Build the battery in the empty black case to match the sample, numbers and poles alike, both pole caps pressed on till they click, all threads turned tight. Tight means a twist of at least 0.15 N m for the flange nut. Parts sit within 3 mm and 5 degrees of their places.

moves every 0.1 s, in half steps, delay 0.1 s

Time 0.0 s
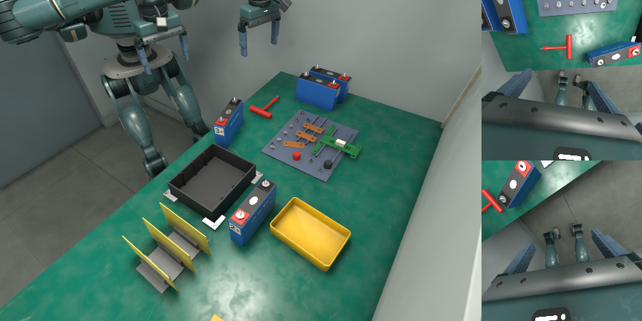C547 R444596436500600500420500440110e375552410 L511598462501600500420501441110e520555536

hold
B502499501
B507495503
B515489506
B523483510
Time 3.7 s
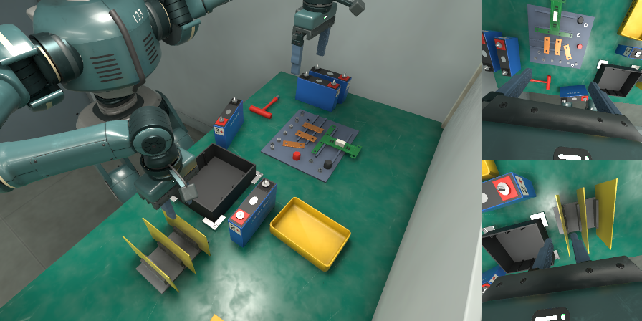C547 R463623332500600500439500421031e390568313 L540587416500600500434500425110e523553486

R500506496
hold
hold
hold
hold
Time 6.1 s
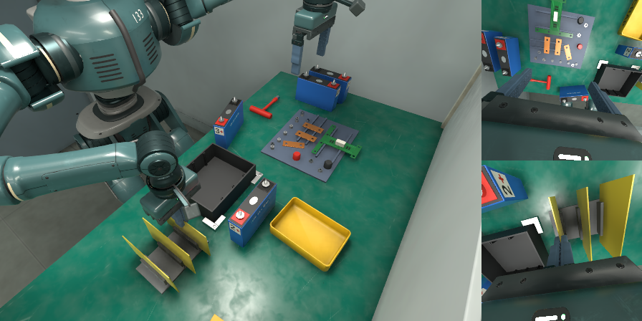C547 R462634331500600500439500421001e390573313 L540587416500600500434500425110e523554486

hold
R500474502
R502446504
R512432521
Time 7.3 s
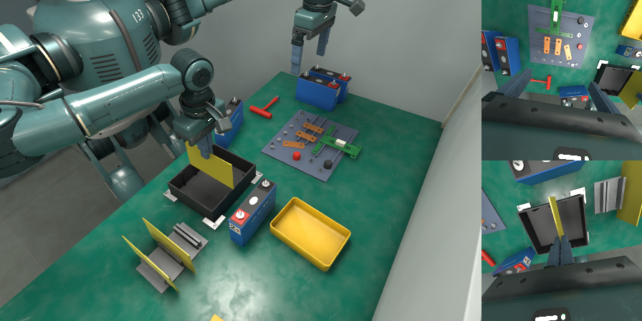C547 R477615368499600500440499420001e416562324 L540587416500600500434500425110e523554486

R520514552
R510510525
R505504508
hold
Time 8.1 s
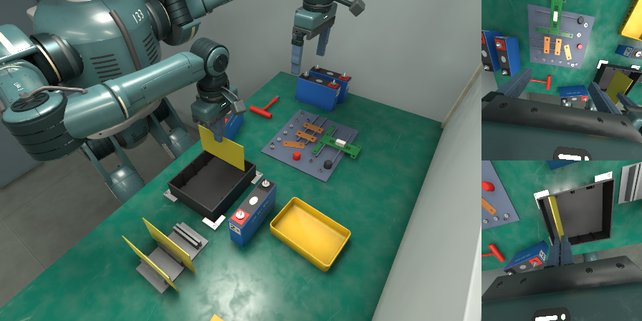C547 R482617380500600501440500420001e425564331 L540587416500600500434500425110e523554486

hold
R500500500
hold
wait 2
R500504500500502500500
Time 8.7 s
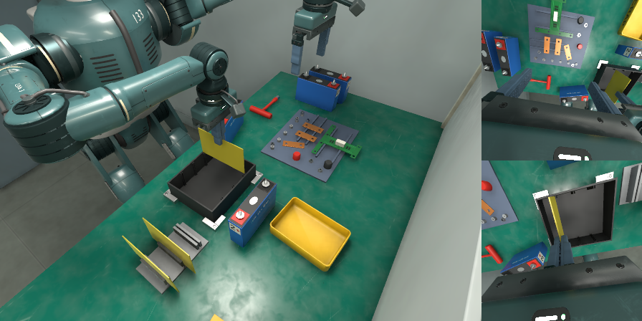C547 R482620380501600500441500420001e425564331 L540587416500600500434500425110e523554486

R500508500
R500512500
R500514500
R500510500
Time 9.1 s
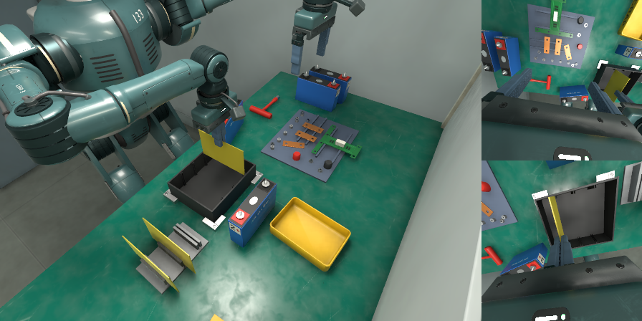C547 R482621380501600500440500420001e425565331 L540587416500600500434500425110e523554486

hold
hold
R500520500
R500542500
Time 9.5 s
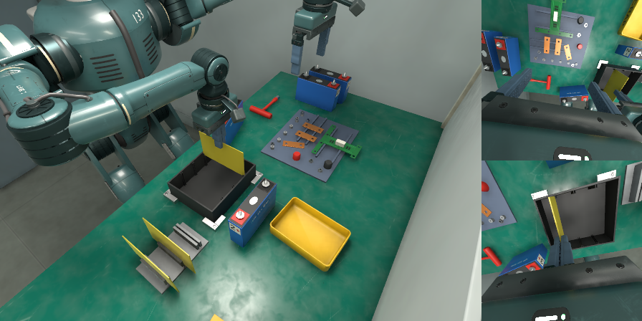C547 R482623380501600500440500420001e425566331 L540587416500600500434500425110e523554486

R500548500
R500544500
R500532500
R500520500
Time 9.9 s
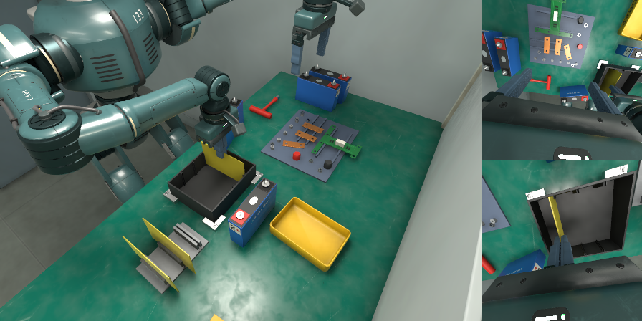C547 R482633380500600500440500420001e426571331 L540587416500600500434500425110e523554486

R500510500
hold
hold
R500502500500500500519
hold
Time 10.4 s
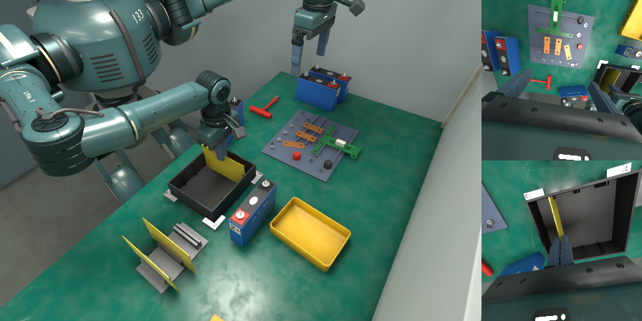C547 R482635380500600500440500420001e426572331 L540587416500600500434500425110e523554486

hold
hold
hold
hold
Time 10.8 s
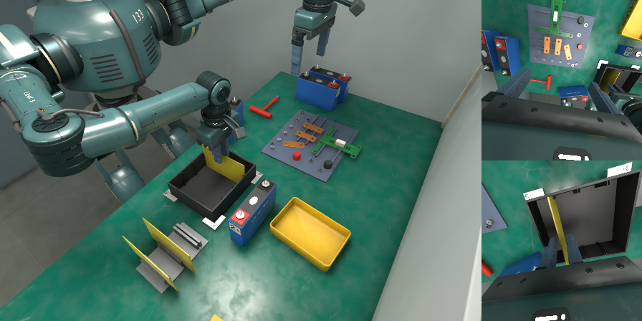C547 R482635380500600500440500420020e426572331 L540587416500600500434500425110e523554486

R500488498
R498466494
R488456475500500500510
R471462440
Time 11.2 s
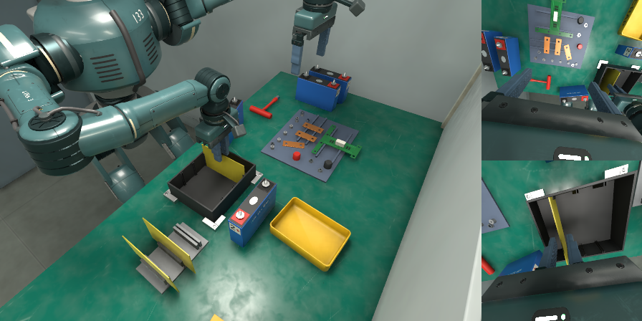C547 R482631380500600500440500420020e425571331 L540587416500600500434500425110e523554486

R459472413
R452482402500502502500
R449486398
R449488396
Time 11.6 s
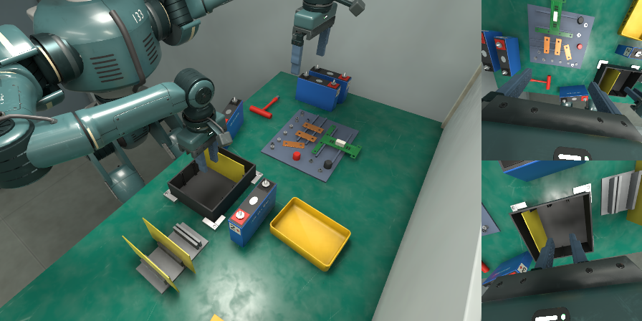C547 R474625363500600500439500420030e411568321 L540587416500600500434500425110e523554486

R449492396e415492469
R449494398
R451496400500502500500
R454502406
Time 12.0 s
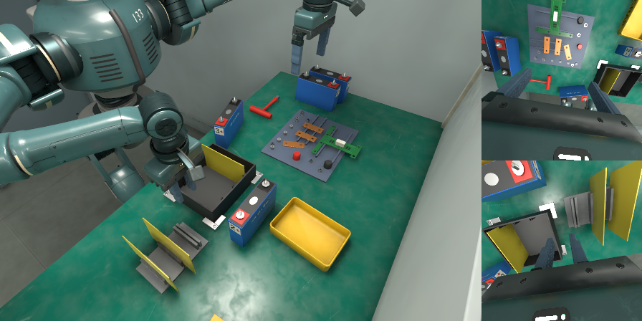C547 R463623340500600500439500421030e392567313 L540587416500600500434500425110e523553486

R462508425
R474514448
R486514471
R495508488
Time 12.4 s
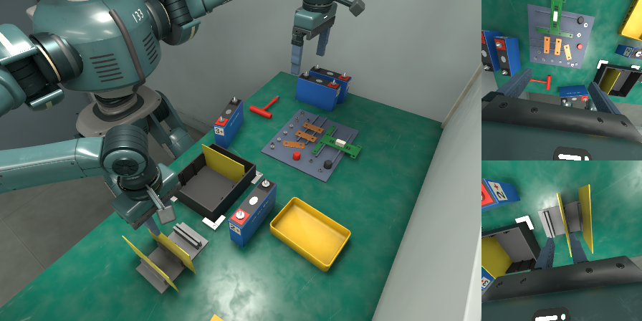C547 R455624324501600501439501421030e380569311 L540587416500600500434500425110e523553486

hold
hold
hold
R502516502498500502500
R502534502
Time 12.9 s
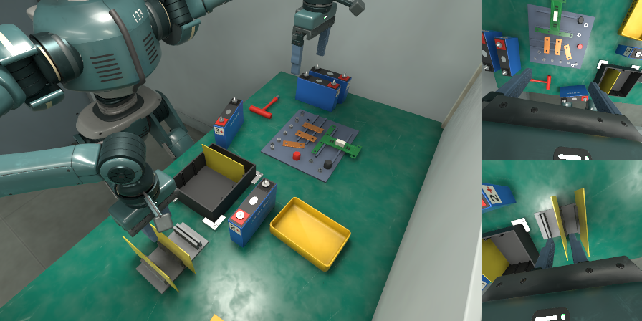C547 R454625321500600500439501421030e379569311 L540587416500600500434500425110e523553486

R500540500
R500534500
R500522500
R500510500
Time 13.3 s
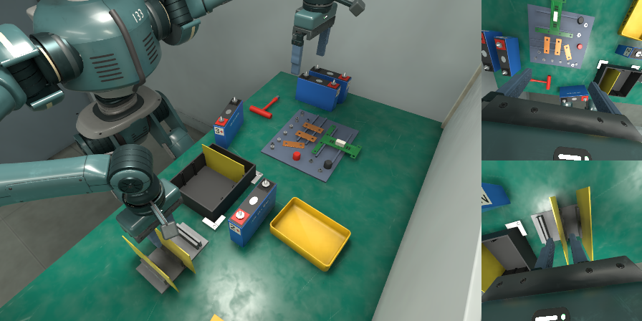C547 R455633322499600500439499421030e381572311 L540587416500600500434500425110e523553486

hold
hold
R500500500500500500470
hold
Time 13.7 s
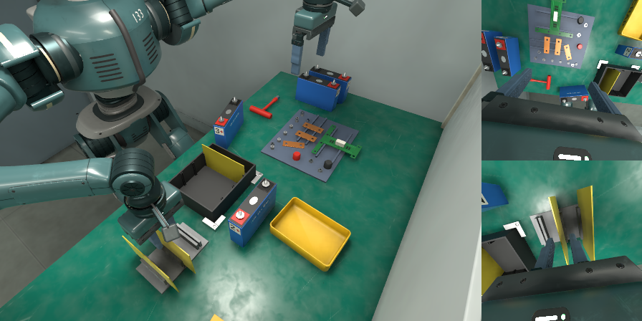C547 R455634322499600500439499421030e381573311 L540587416500600500434500425110e523553486

hold
hold
hold
hold
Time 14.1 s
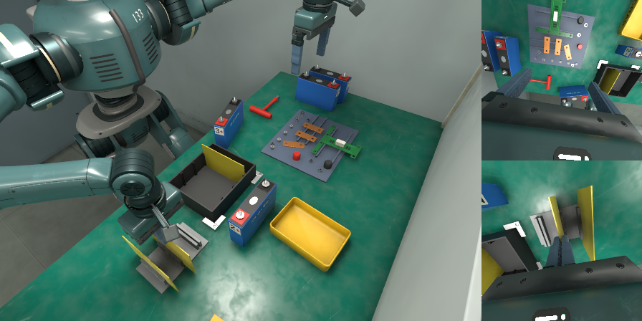C547 R455634322499600500439499421002e381573311 L540587416500600500434500425110e523553486

hold
hold
R502472500
R504446504
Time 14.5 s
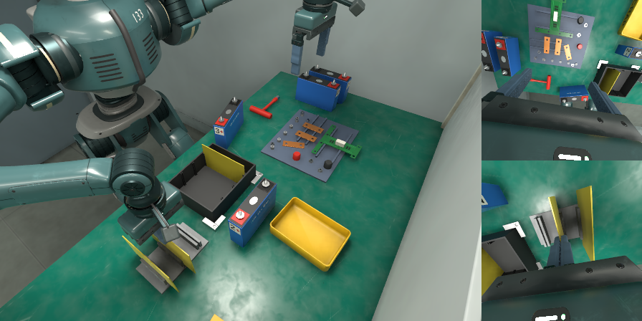C547 R454634322499600500439499421001e381573311 L540587416500600500434500425110e523553486

R512434525e508468501
R522438552e531468505
R537454583e553472510
R547472606
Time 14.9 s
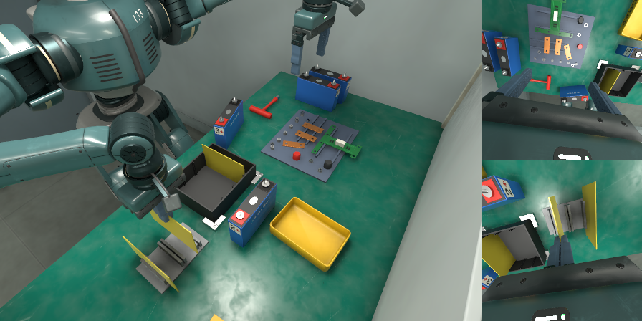C547 R458620329499600499439499421001e384567312 L540587416500600500434500425110e523553486

R552482618502498500500
R550492616
R550498612
R547504606500498498500
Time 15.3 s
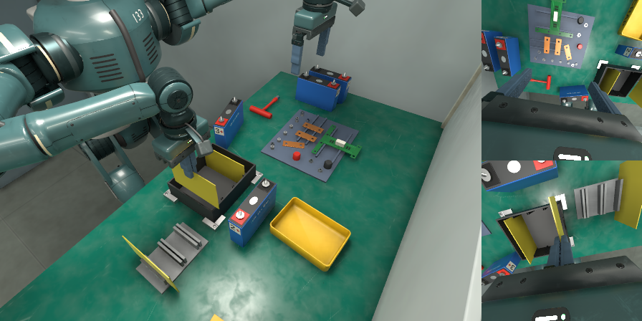C547 R469617355499600500439499420001e401563317 L540587416500600500434500425110e523553486

R537510583
R523516554
R510512523502500500500
R502504506
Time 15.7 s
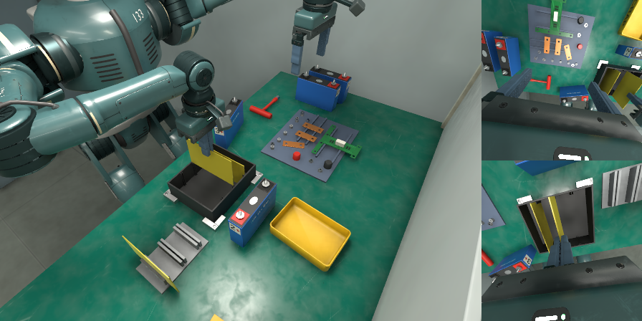C547 R475619370499600499440499420001e416564324 L540587416500600500434500425110e523553486

hold
hold
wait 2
R500504500
R498508500
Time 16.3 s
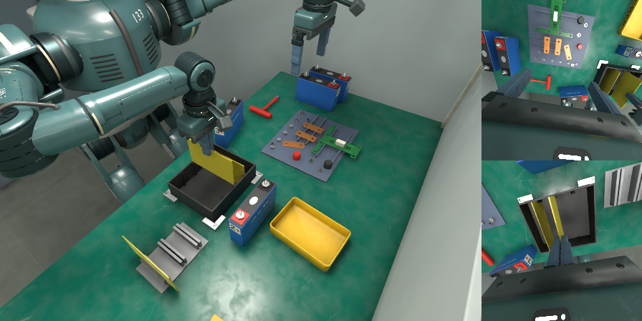C547 R475620371500600500440500420001e417564324 L540587416500600500434500425110e523554486

R498514500
R500516500e500500500
R500510500
hold
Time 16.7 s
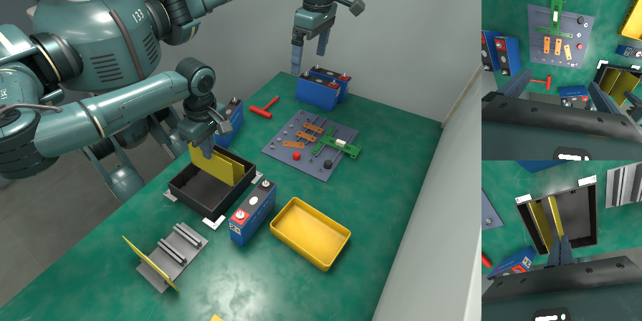C547 R475623371500600500440500420001e417565324 L540587416500600500434500425110e523554486

hold
R500520500
R500542500
R500548502
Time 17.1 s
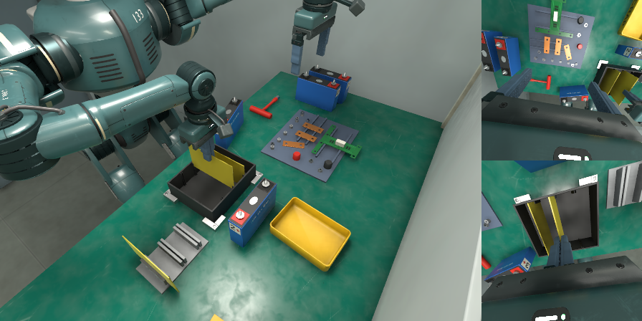C547 R475626371499600500440500420001e417566324 L540587416500600500434500425110e523554486

R500542502
R500532500
R500520500
R500510500
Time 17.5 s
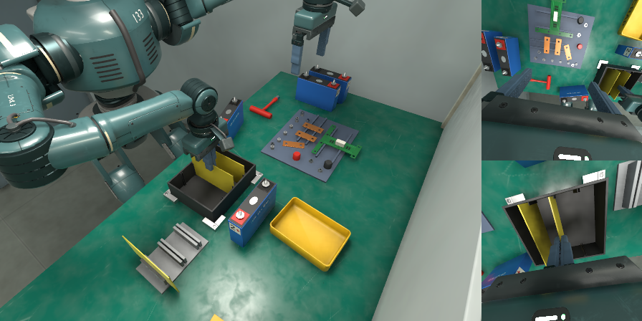C547 R475634371499600500440500420001e417571324 L540587416500600500434500425110e523554486

hold
hold
R500502500500500500519
hold
hold
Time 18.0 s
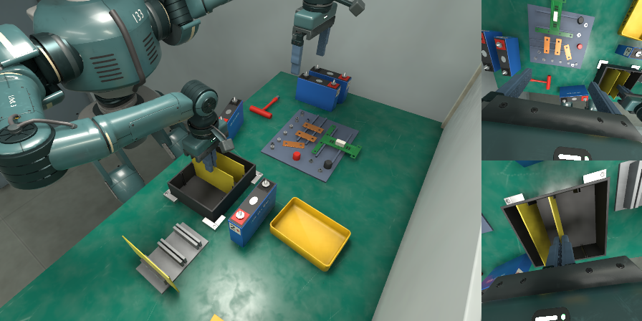C547 R475635371500600500440500420003e417571324 L540587416500600500434500425110e523554486

hold
hold
hold
R498488498
R498466494
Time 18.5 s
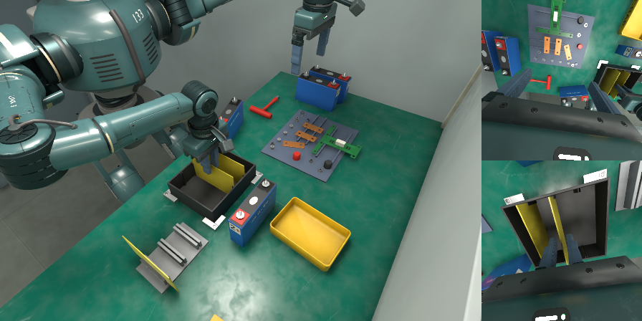C547 R475635371500600500440500420020e417571324 L540587416500600500434500425110e523554486

R488454473500500498510
R469460438
R456474411
R451482398500500502500
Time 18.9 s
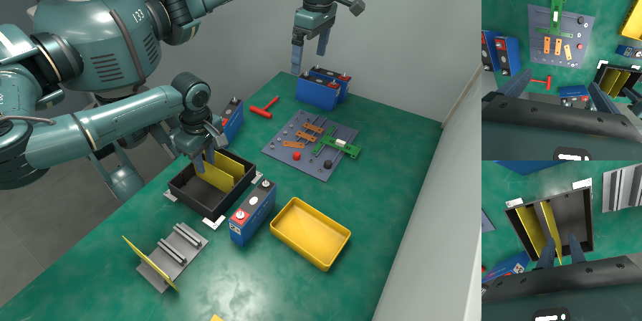C547 R472627364501600500440500420030e411568320 L540587416500600500434500425110e523554486

R447484394
R447488394500502500500
R447490394e416494483
R447494396
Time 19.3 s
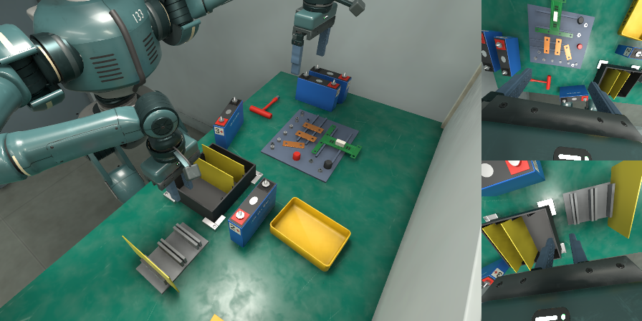C547 R461623341501600500440501420030e391567313 L540587416500600500434500425110e523554486

R449496398498502502500
R452500404
R459506419
R471514444
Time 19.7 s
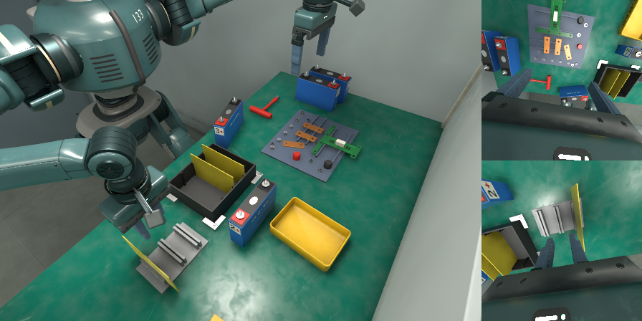C547 R451622321500600500439500421030e375567311 L540587416500600500434500425110e523554486

R485516469
hold
hold
hold
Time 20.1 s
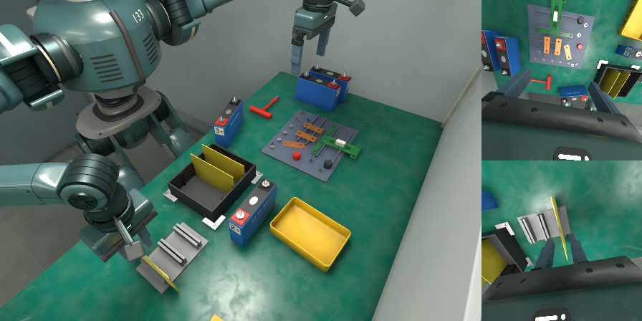C547 R446625311500600500439500421030e371569311 L540587416500600500434500425110e523554486

R500518502
R502536504
R502540502
R500536500
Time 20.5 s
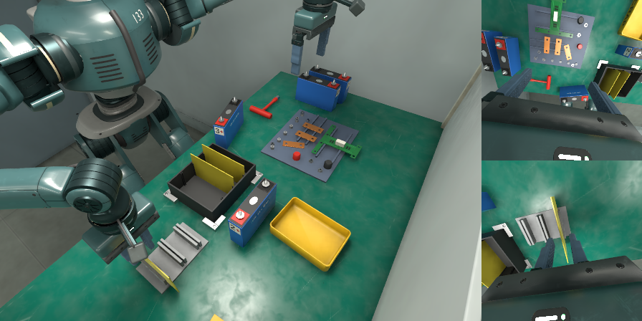C547 R446629311500600500439500421030e371570311 L540587416500600500434500425110e523554486

R500522500
hold
R500502500
R500500500500500500470
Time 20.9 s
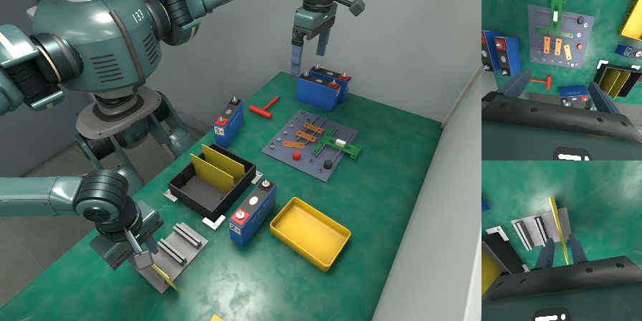C547 R447634311500600500439500421030e372572311 L540587416500600500434500425110e523554486

R500500500
hold
hold
hold
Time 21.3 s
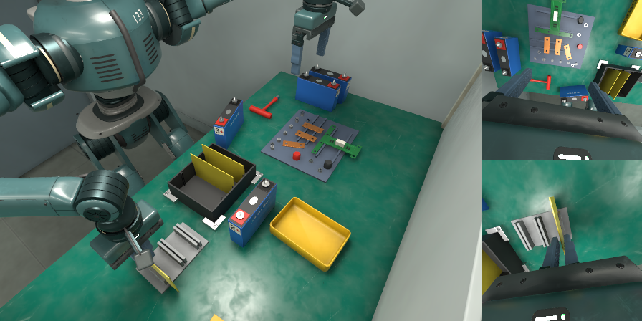C547 R447634311500600500439500421007e372572311 L540587416500600500434500425110e523554486

hold
hold
hold
R500476500e498486500
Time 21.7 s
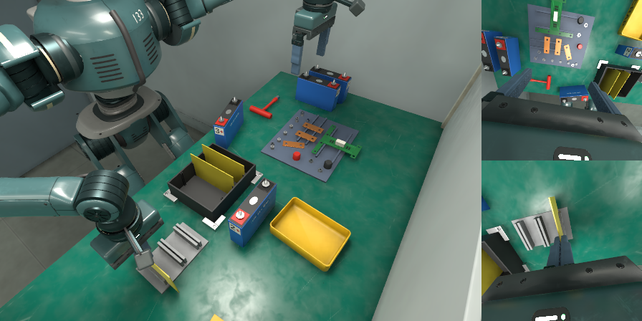C547 R447634311500600500439500421001e372572311 L540587416500600500434500425110e523554486

R500454502e498478500
R505442512e506472501
R512444529e512476501
R529452558
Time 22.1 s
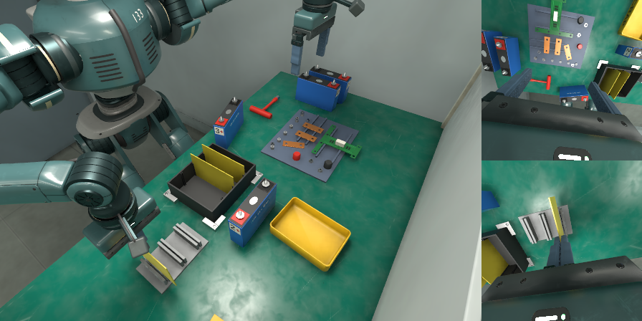C547 R447624313500600500439500421001e372568311 L540588416500600500434500425110e523554486

R541466585
R545480601
R547486604500498500500
R547492604e571484512
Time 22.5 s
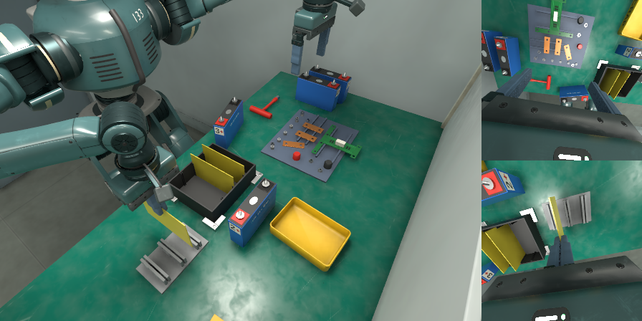C547 R456617332500600499439499421001e381565312 L540587416500600500434500425110e523553486

R547496600
R544500597502498498500
R539506587
R530512566
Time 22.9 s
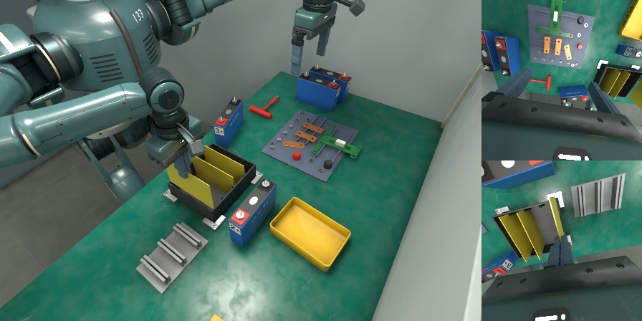C547 R464617352500600499440499420001e398562316 L540587416500600500434500425110e523554486

R517514541500500500500
R508510519
hold
hold
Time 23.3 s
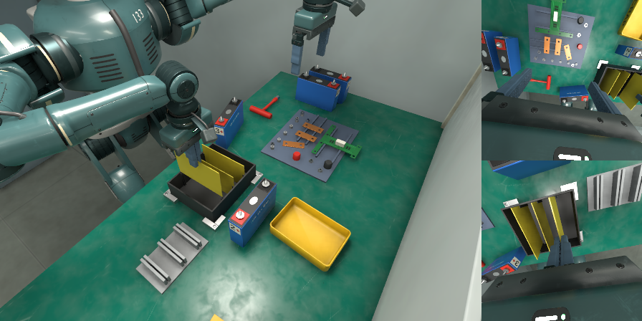C547 R469619362500600499440499420001e407563319 L540587416500600500434500425110e523553486

hold
hold
R500504500
R500508500502500500500
R500514500
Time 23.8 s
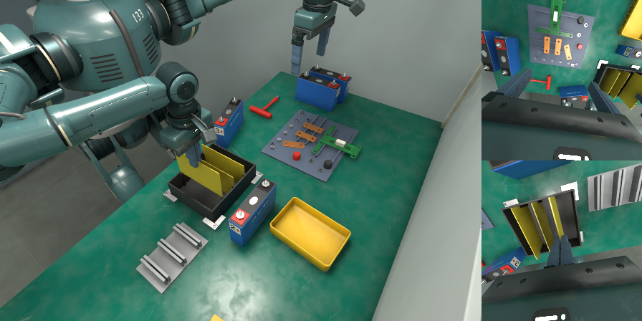C547 R469620362500600500440500420001e407564319 L540587416500600500434500425110e523553486

R500516500
R500510500
hold
hold
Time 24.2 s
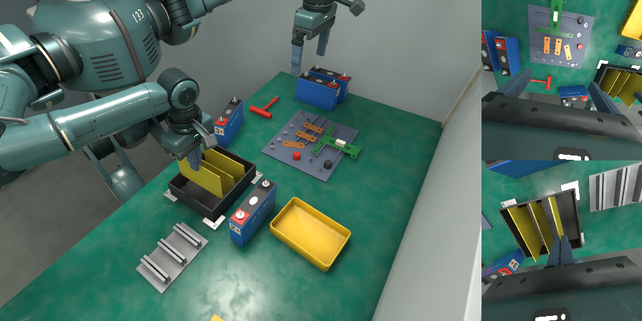C547 R469623362500600500440500420001e407565319 L540587416500600500434500425110e523554486

R500520500
R500540500
R500548500
R500544500
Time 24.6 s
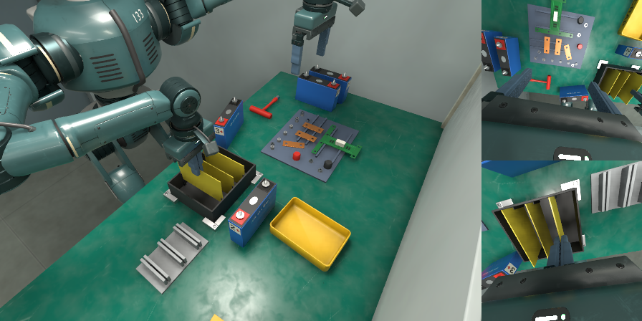C547 R469628362500600501440500420001e407568319 L540587416500600500434500425110e523554486

R498532500
R500520500
hold
R500502500
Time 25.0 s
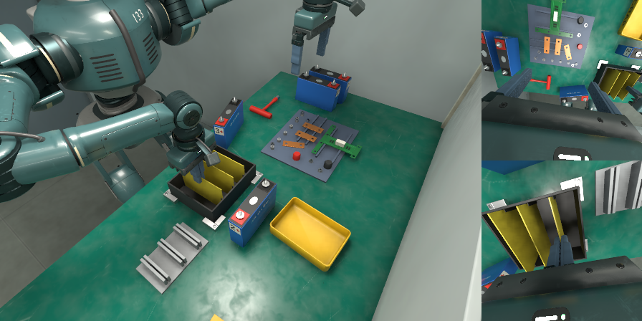C547 R469635362500600501440500420001e407571319 L540587416500600500434500425110e523553486

R500502500
hold
R500502500500500500519
hold
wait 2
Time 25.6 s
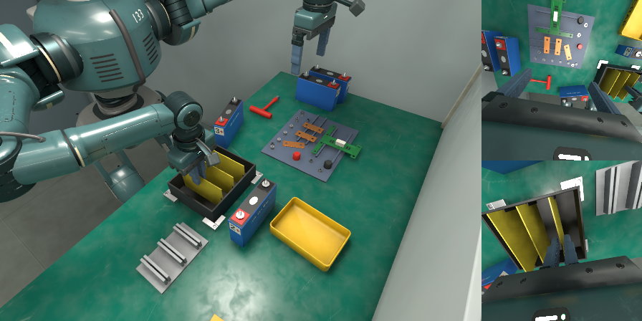C547 R469635362500600501440500420015e407572319 L540587416500600500434500425110e523554486

hold
hold
R500496500
R504476498
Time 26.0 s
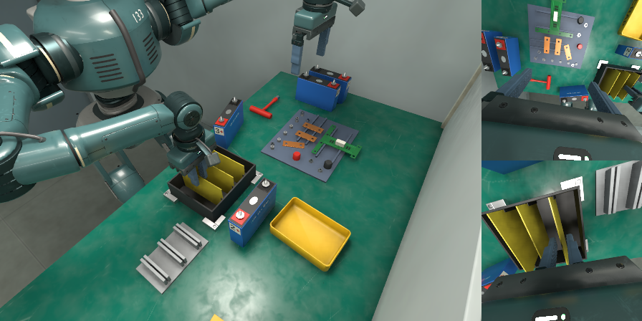C547 R469635362500600501440500420020e407572319 L540587416500600500434500425110e523554486

R511458493500502500536e502474502
R527460484500518500500e508474505
R538474477500538500500
R542484474500556500500
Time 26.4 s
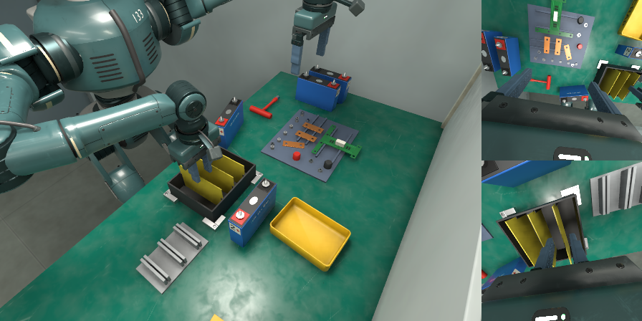C547 R473627359500600500432500426035e408567319 L540587416500600500434500425110e523554486

R542488476500568500500
R542490474498572500500
R546490472498572500500
R548490470500574500500
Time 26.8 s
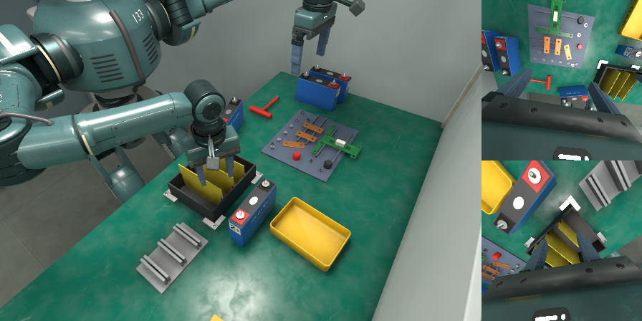C547 R482625354500600500405500470056e413566322 L540587416500600500434500425110e523554486

R548492470500572500500
R546494472500572500500
R540494477498572500500
R534496479498570500500
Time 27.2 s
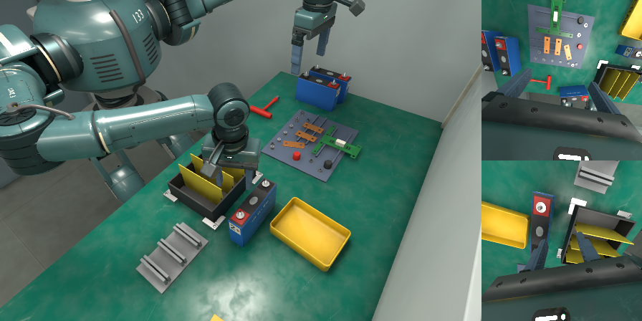C547 R493623348499600501403499525056e420566327 L540587416500600500434500425110e523554486

R531498481500562498500
R532504479500538498500
R532510479
R521508488
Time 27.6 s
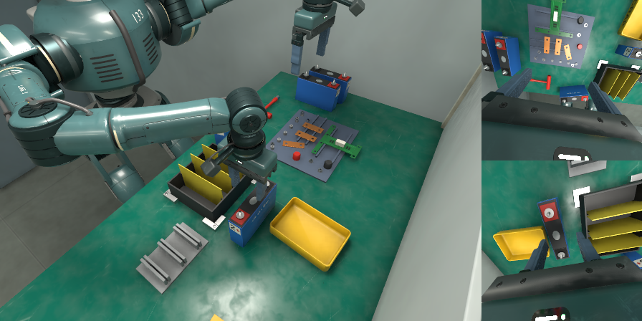C547 R499623344500600501419499559056e425566331 L540587416500600500434500425110e523554486

hold
hold
hold
R502518500
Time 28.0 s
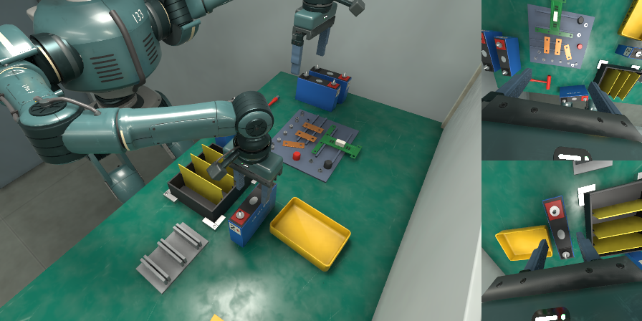C547 R502624343500600501419500559056e427567333 L540587416500600500434500425110e523554486

R502536500498500500500
R502542502
R502532502
R500520500
